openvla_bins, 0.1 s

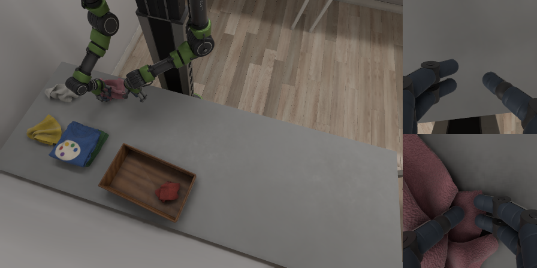R -591 -236 1184, 2 30 95, -52 82 -24, 10, tips 0 -15 144, 12 13 145, -12 12 145. L -368 -220 1111, -1 34 94, -85 -49 17, 26, tips 0 22 146, 12 -21 147, -12 -21 147. Base. Camera 1835, 1 -34 -94

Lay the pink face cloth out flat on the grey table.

129 127 128 128 128 128 80 128 128 128 128 131 128 128 135 128 128 128 128 128 128 128 53 128 128 128 128 128 128 128 128 128 128 128 128
